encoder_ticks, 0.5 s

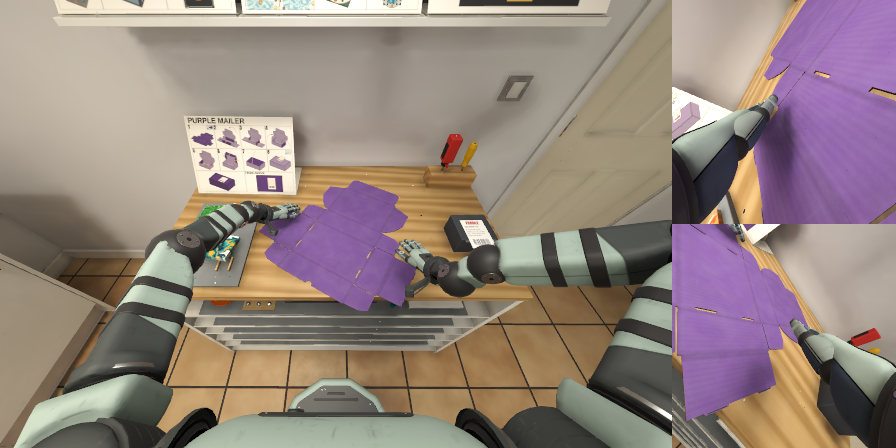R joints 124 47 27 132 24 41 -36, 447 -215 933, 8 1 -100, 99 12 8, 25, tips 46 87 63, 22 121 81, 4 128 86, -15 122 82. L joints 83 19 43 40 3 -20 -67, 692 198 842, 7 -4 -100, -84 53 -8, 25, tips 46 -87 62, 22 -121 81, 3 -129 86, -14 -121 82. Torso joints 791. Base. Head 0 50. Camera 133 -1 1520, 64 0 -77, 0 -100 0
3458,2579,2351,3548,2322,2516,1633,25,46,87,63,22,121,81,4,128,86,-15,122,82,2991,2266,2535,2498,2083,1820,1289,25,46,-87,62,22,-121,81,3,-129,86,-14,-121,82,791,0,0,2048,2049,2617

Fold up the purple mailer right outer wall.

3245,2636,2295,3417,2009,2529,1335,25,46,87,63,22,121,82,4,128,86,-15,122,82,2989,2265,2535,2495,2083,1818,1289,25,46,-87,62,22,-121,82,3,-128,86,-14,-121,82,791,0,0,2048,2051,2617
